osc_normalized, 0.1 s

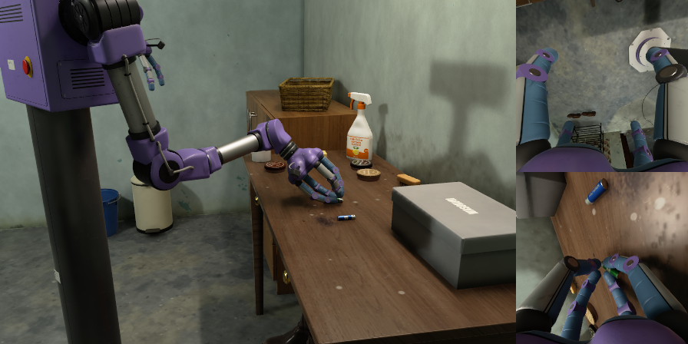R 639 -410 29, 40 -63 -67, 35 78 -53, 15, tips 0 -16 179, 19 -1 181, -2 19 181, -16 0 179. L 444 406 326, 0 0 -100, 0 -100 0, 195, tips 0 110 179, 110 0 179, 0 -110 179, -110 0 179. Camera -420 -1214 516, 65 70 -30, 73 -68 -2

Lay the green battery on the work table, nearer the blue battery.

[0.003, 0.009, 0.003, -0.002, 0.002, 0.109, 1.00, 0.000, 0.000, 0.000, 0.000, 0.000, 0.000, 0.013, -0.009, -0.003, 0.000, 0.000, 0.000, 0.000, 0.000, 0.000, 0.000, 0.000, 0.000, -1.00, 0.000, 0.000, 0.000, 0.000, 0.000, 0.000, 0.000, 0.000, 0.000, 0.000, 0.000, 0.000]
